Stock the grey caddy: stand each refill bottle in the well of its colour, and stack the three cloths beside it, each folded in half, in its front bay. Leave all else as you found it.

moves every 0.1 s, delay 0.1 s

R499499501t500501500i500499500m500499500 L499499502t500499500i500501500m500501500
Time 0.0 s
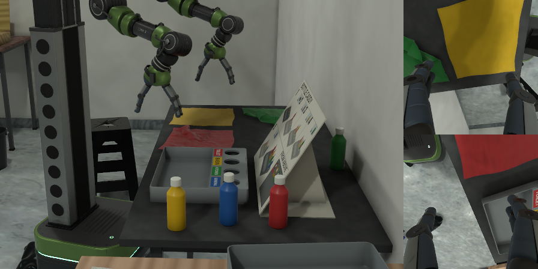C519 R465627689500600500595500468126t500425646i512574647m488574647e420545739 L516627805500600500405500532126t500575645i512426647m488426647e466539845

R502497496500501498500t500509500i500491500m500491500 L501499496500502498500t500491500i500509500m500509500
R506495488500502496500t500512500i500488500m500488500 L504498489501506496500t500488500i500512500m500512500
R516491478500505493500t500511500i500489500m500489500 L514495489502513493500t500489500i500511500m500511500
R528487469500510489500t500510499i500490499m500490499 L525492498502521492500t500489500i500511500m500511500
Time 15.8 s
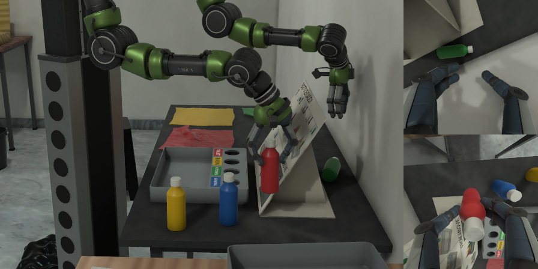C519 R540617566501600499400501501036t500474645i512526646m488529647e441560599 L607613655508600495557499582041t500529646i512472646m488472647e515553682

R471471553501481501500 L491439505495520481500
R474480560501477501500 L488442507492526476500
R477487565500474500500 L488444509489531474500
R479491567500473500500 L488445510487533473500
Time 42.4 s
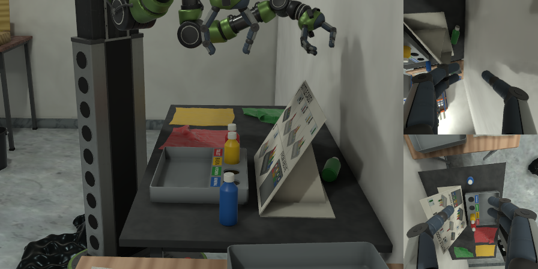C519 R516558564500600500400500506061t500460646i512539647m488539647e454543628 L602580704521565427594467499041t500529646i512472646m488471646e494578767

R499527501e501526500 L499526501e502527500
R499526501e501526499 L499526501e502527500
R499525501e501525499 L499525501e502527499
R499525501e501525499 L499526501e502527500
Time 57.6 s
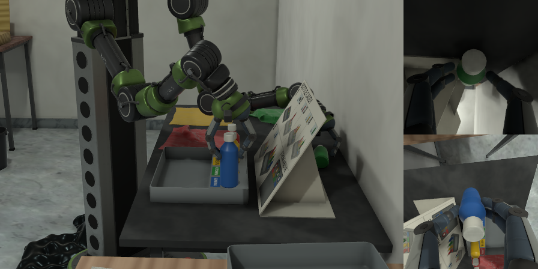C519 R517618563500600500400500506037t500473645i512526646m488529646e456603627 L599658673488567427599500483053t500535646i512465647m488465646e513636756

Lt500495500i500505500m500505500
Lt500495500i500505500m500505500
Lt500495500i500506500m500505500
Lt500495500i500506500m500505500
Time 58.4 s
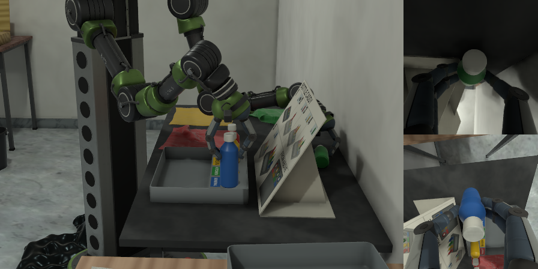C519 R517618563500600500400500506037t500473645i512526646m488529646e456603627 L599658673488567427599500483039t500528645i512471646m488472646e513636756

Lt500483495m500512497
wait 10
L499498500
hold
hold
Rt500513496i500487496m500486496
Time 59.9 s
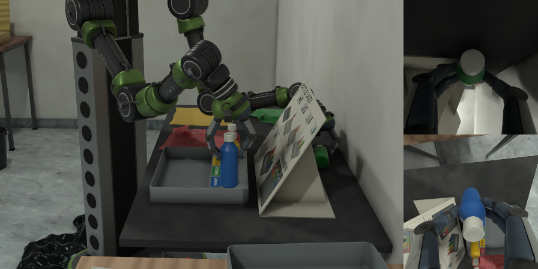C519 R517618563500600500400500506037t500473645i512526646m488529646e456603627 L599658672488567427599500483038t500527645i512471647m488472646e513636756

L500499501
hold
R495499500 L499495503
R488499498500502500500 L499487506501501500500
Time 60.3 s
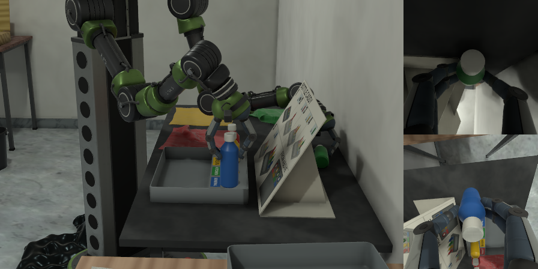C519 R517618563500600500400500506037t500473645i512526646m488528646e456603627 L599658673488567427599500483038t500527645i512471647m488472646e513636756

R476498495500504499500 L496476514504500499500
R463498492500506499500 L492466523508500498500
R452498490500507499500 L483463534514497497500
R445498488500509500500 L475467543520495496500
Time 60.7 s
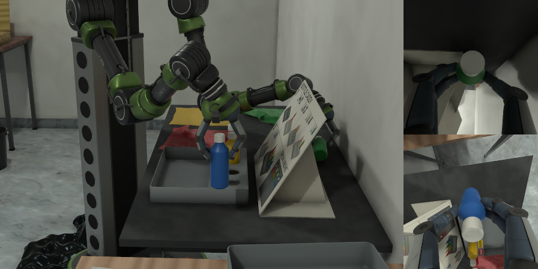C519 R505618560501600500401501513037t500473645i512526646m488528646e450606627 L597648681491574434599499485038t500527645i512471647m488472646e512636757

R441499487500509500500 L468473550526492495500
R440499486500510500500 L464478552529491494500
R440499487500510500500 L459480550530491494500
R443499487500509500500 L453480545531493494500
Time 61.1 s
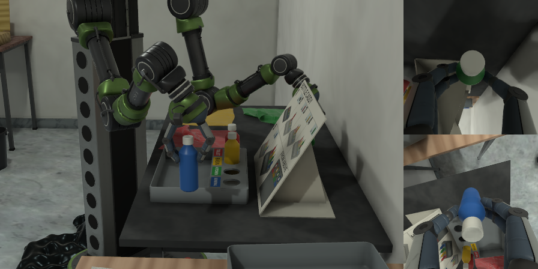C519 R487618557501600500403501523037t500473645i512526646m488528646e440611626 L587642696501590457600495492038t500527645i512471647m488472646e506638759

R451498489500508501500 L447480534532497494500
R462498492500506501500 L440481521531502493500
R475499495 L436483506529507493500
R487499498500502500500 L434486493526511492500
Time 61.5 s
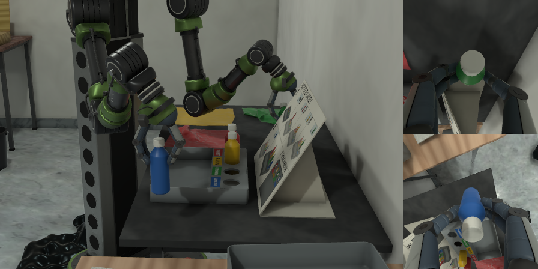C519 R473618554500600500405500531037t500473645i512526646m488528646e434612626 L569636706511599490599488490038t500527645i512471647m488472646e499639759

L434487483523514492500
L435489477520515491500
R500498502 L436489473518516491500t500486496m500513496
L437490470516516490500
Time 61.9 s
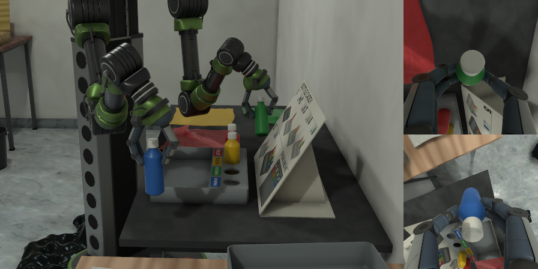C519 R472618553501600500405501531037t500473645i512526646m488528646e433613626 L548632700522597511594482471038t500527645i512471647m488472646e494639758

L438490467514516491500
L440491464512516491500
L444492459509516493500
L447493455507516494500
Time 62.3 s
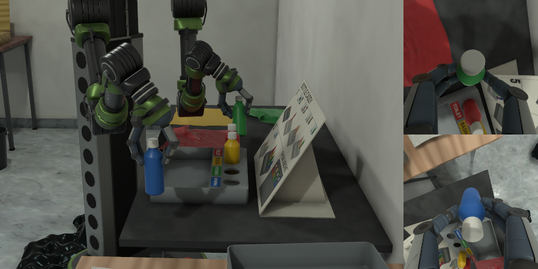C519 R472618553501600500405501531037t500473645i512526646m488528646e433613626 L528629689536591520585477452038t500527645i512471647m488473646e490638752

L451494452505516495500
L454494449504516497500
L458495447502516498500
L461495445501515499500
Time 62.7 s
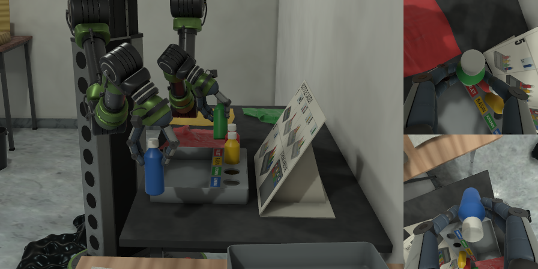C519 R472618553501600500405501531037t500473645i512526646m488528646e433613626 L510627670544588517572477434038t500527645i512471647m488473646e485636741

L467496443502514499500
L475497439504512499500
L488498437507509499500
L503499435510506499500
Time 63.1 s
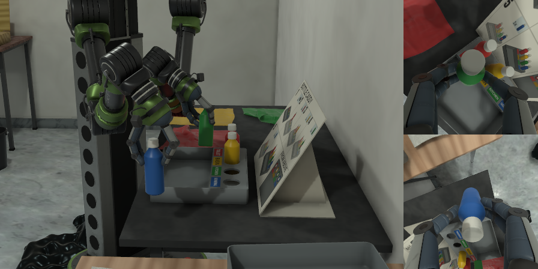C519 R472618553501600500405501531037t500473645i512526646m488528646e433613626 L502626652548587515563479425038t500527645i512471647m488473646e480630727

L519500438513502498500
L533500441515499498500
L541501447516496497500
L545501451515495498500
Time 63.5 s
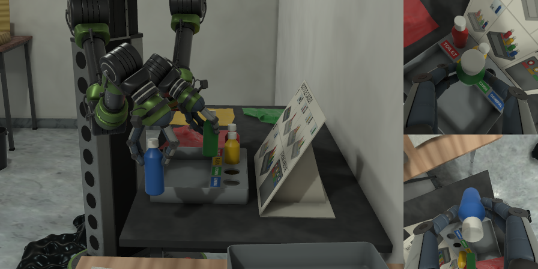C519 R472618553501600500405501531037t500473645i512526646m488528646e433613626 L510627632550581530563490423038t500527645i512471647m488473646e481617708

L542501460514495498500
L534501469511497499500
L523500480507498499500
L513500490
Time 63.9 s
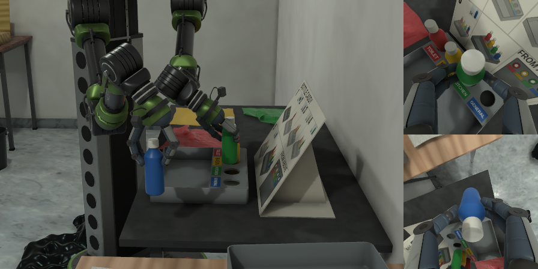C519 R472618553501600500405501531037t500473645i512526646m488528646e433613626 L521627620550575544566500425038t500527645i512471647m488473646e486603694

hold
hold
hold
hold
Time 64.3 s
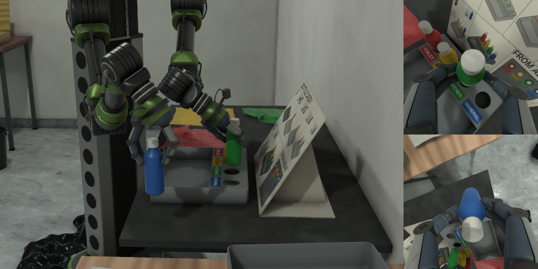C519 R472618553501600500405501531037t500473645i512526646m488528646e433613626 L523628618550574544566500425038t500527645i512471647m488473646e486601692

hold
L500498502
L500498503
R500497502
hold
L500499502
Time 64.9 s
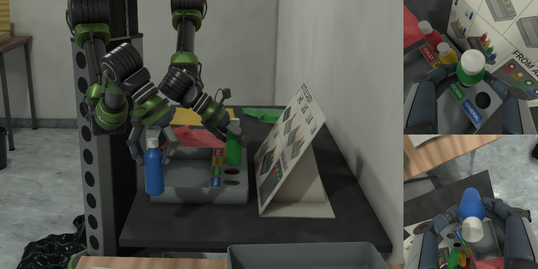C519 R472618553501600500405501531037t500473645i512526646m488528646e433613626 L523627619550574544566500425038t500527645i512471647m488473646e486601693

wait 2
L498504503
L496510504
L496515504
L497517503
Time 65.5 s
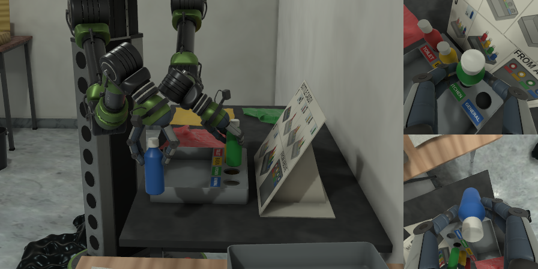C519 R472618553501600500405501531037t500473645i512526646m488528646e433613626 L522630619550574544566500425038t500527645i512471647m488473646e486603694

L499519503
L499521502
L500523502
L500524502
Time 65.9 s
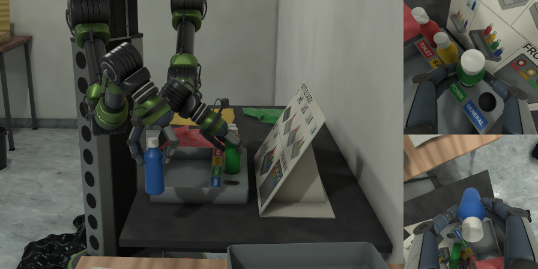C519 R472618553501600500405501531037t500473645i512526646m488528646e433613626 L522637619550574544566500425038t500527645i512471647m488473646e486604694

L500521502
L500516502
hold
hold
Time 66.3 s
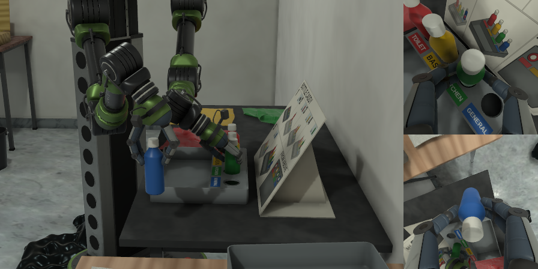C519 R472618553501600500405501531037t500473645i512526646m488528646e433613626 L522644620550574544566500425038t500527645i512471647m488473646e486604695

hold
L500499501
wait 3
L500499502t500493498i500507498m500507498
Lt500501500i500501500m500501500
Lt500501500i500498500m500499500
Lt500502500i500497500m500497500
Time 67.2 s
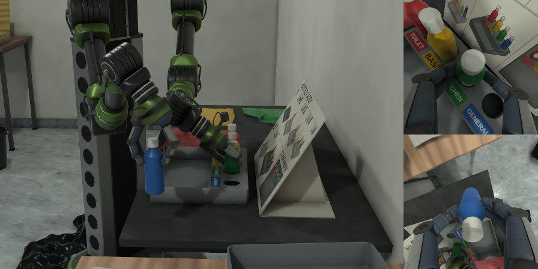C519 R472618553501600500405501531037t500473645i512526646m488528646e433613626 L522644620550574544566500425042t500529645i512470647m488471646e486604695

Lt500503500i500496500m500496500
Lt500509500i500493500m500492500
Lt500510500i500493500m500491500
Lm500493500
hold
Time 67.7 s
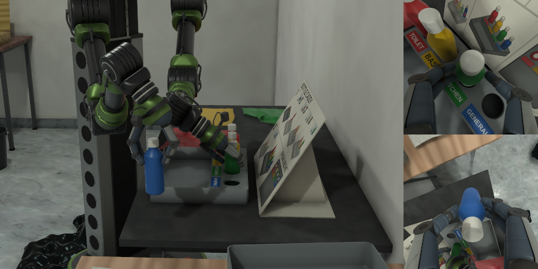C519 R472618553501600500405501531037t500473645i512526646m488528646e433613626 L522644620550574544566500425058t500538645i512463647m488463646e486604695

hold
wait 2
L498495500
L494487496
L487475492499500501500
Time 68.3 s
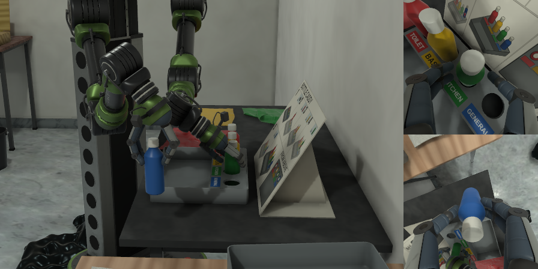C519 R472618553501600500405501531037t500473645i512526646m488528646e433613626 L521643619550574544566500425061t500540645i512461647m488461646e486604694

L480462488496501504500
L476462493491502510500
L476470503484503517500
L479482515479504522500
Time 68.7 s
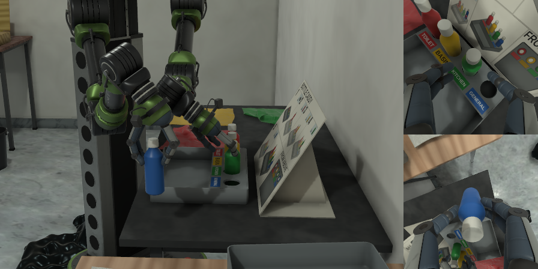C519 R472618553501600500405501531037t500473645i512526646m488528646e433613626 L513632616541585534564500424062t500540645i512461647m488461646e484603694

L481489522475505526500
R502498504 L483490526473505529500
R507499508 L485489530472502529500
R514501515 L491487535471496527500t500495501i500505500m500505501
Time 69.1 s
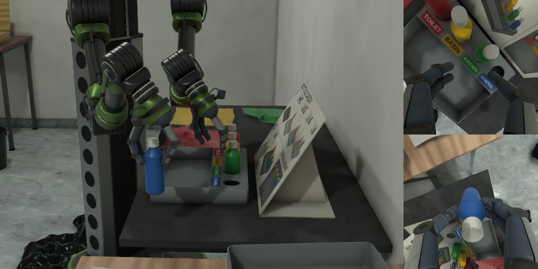C519 R472618554501600500405501531037t500473645i512526646m488528646e434613626 L508629623515599508561497421062t500540645i512461647m488461646e489617708

R524503525500499500500 L501484542473486522500
R532504534500498500500 L511482548476477515500t500495500i500505500m500505500
R539505541 L521480552481471508500t500495500i500505500m500505500
R542506544500498500500 L528481554487470502500t500497499i500502499m500502499
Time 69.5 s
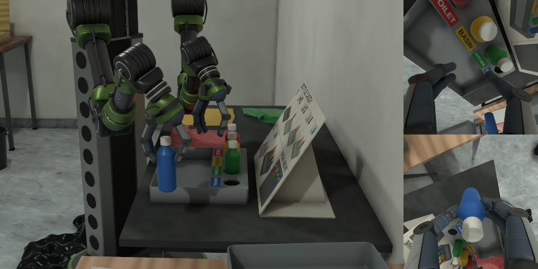C519 R482619563500600500405500530037t500473645i512526646m488528646e438616631 L509624637496598480577490437051t500534645i512467647m488466647e493628724

R543506546500498500500 L533481556496478498500t500499500i500501500m500501500
R544506546500498500500 L534483555504490496500t500496499i500503499m500503499
R544506546500498500500 L532486551512506494500t500500501i500501500m500501500
R544506546500497500500 L528490543517517493500t500496500i500503500m500503500
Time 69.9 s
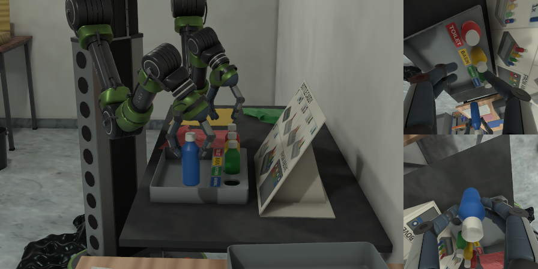C519 R497622577500600500404500528037t500473645i512526646m488528646e444620640 L521618654502598478586487451045t500531645i512469646m488469646e495632730

R544506546 L521494533517519493500t500500501i500500501m500500501
R543506545500498500500 L514496522513516495500i500501500m500501500
R541506544500498500500 L507497513507510497500t500501500
R537505540500498500500
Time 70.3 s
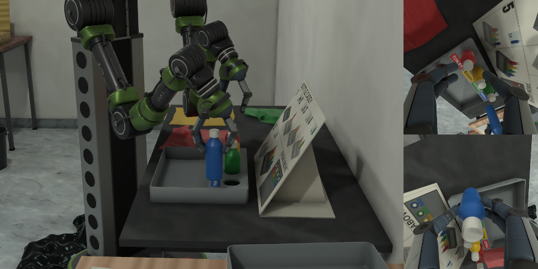C519 R514625594500600500403500525037t500473645i512526646m488528646e450622647 L527617663506600494574491433044t500531646i512470646m488470646e498631730

R530504533
R522502523
R512501513500499500500
hold
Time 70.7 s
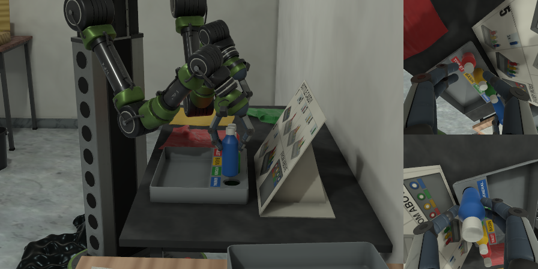C519 R521626600500600500403500524037t500473645i512526646m488528646e453622652 L527617664506600494573491432044t500531646i512470646m488470646e498631730

hold
hold
hold
R499504502
R499510502
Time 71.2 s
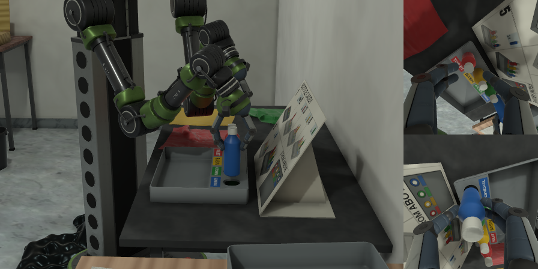C519 R521626601500600500403500523037t500473645i512526646m488528646e454622652 L527617663506600494573491432044t500531646i512470646m488470646e498631730

R499516502
R499517502
R499519501
R500521501
